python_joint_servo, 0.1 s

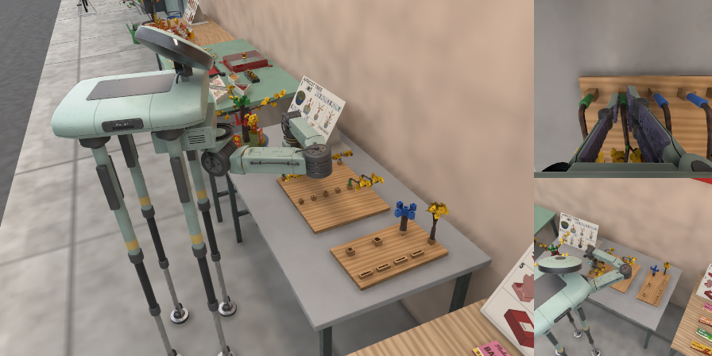R joints 27 93 -90 130 -88 86 -3, 515 234 61, 0 3 -100, 96 28 1, 11. Torso joints 601. Base. Camera 372 -1325 1070, 1 83 -56, 99 -7 -8
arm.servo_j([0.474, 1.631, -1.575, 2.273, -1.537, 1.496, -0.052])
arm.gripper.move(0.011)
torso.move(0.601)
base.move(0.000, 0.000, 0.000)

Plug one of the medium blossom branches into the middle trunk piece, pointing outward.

arm.servo_j([0.475, 1.637, -1.562, 2.273, -1.524, 1.500, -0.054])
arm.gripper.move(0.000)
